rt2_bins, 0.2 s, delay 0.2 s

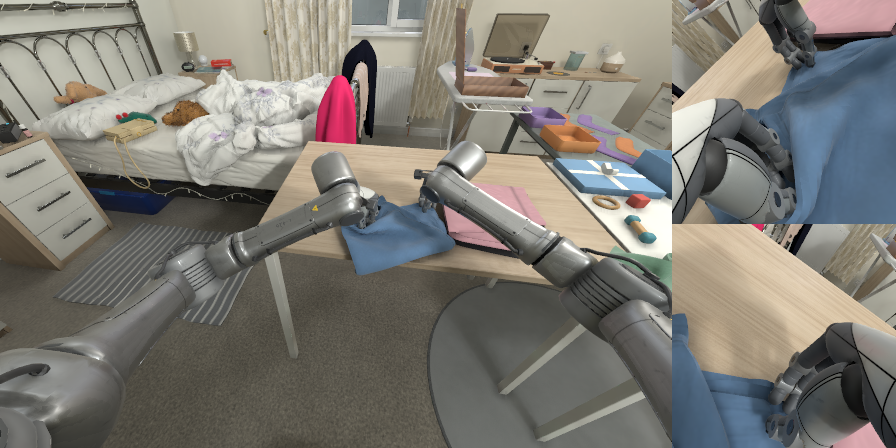R 818 -146 779, 2 6 -100, 100 0 2, 9, tips 17 39 133, 25 64 135, 7 64 135, -11 59 131. L 685 27 785, 0 -4 -100, -91 42 -2, 5, tips 17 -41 134, 25 -62 135, 6 -62 135, -11 -61 132. Base. Camera 140 14 1254, 75 13 -65, 16 -99 0

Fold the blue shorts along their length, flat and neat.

0 128 128 128 128 128 128 230 128 128 128 128 128 128 128 128 128 128 128 128 135 132 127 128 128 124 255 127 130 128 128 128 128 128 128 128 128 129 128 128 128 128
